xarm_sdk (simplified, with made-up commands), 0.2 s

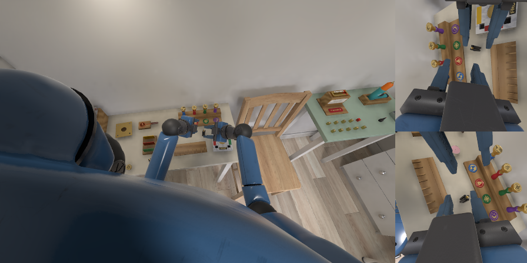R 469 144 894, 6 73 -68, 88 28 38, 39. L 458 208 934, 61 -15 -78, -79 -18 -59, 46. Base. Camera 89 27 1644, 43 19 -88, 41 -91 0
right.set_servo_cartesian([468.7, 144.2, 893.8, 150.8, -38.9, 126.9])
right.set_gripper_position(350)
left.set_servo_cartesian([457.7, 208.4, 933.5, -142.8, -12.9, -87.0])
left.set_gripper_position(414)
base.move(0.0, 0.0, 0.0)

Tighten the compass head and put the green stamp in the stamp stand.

finish()
